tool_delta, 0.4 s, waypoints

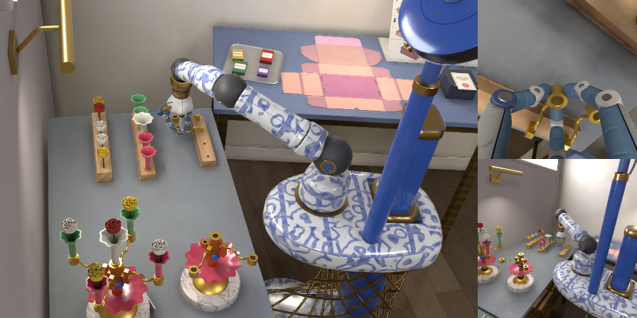R -73 1437 1699, -2 100 1, -24 -1 97, 19, tips 0 -17 146, 15 8 145, -16 8 146. Base. Camera 1489, 7 68 73, 100 -10 0

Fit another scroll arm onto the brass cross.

R500500486500500500485t500511495i485493492m516492492 B500500500
